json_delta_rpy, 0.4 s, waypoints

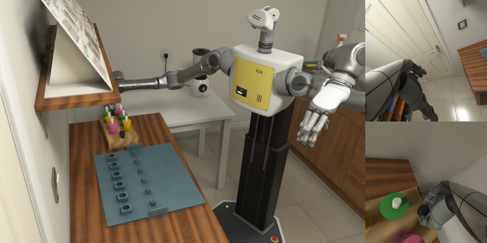R 403 -820 945, -5 24 -97, 21 -95 -24, 26, tips 15 29 134, 26 72 135, 7 71 135, -11 43 67. L 509 482 1427, 0 0 -100, -100 0 0, 104, tips 9 10 133, 25 -112 135, 7 -113 135, -11 -113 131. Base. Camera 1328 793 1901, -60 -63 -49, -73 68 2

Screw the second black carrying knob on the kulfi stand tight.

{"right": {"position": {"x": -0.3, "y": 0.5, "z": 1.1}, "rotation": {"roll": 0.0, "pitch": 0.5, "yaw": -49.7}, "grip": 0.11, "thumb": {"thumb_x": 2.0, "thumb_y": 24.8, "thumb_z": -8.0}, "index": {"index_x": -2.1, "index_y": -13.7, "index_z": -4.0}, "middle": {"middle_x": -0.3, "middle_y": -10.7, "middle_z": -3.9}, "ring": {"ring_x": 0.0, "ring_y": 1.0, "ring_z": -4.2}}, "left": {"position": {"x": 0.4, "y": 0.3, "z": -0.3}, "rotation": {"roll": -0.1, "pitch": -0.1, "yaw": 0.0}}, "base": {"forward": 0.2, "left": -0.2, "turn_left": -0.1}}
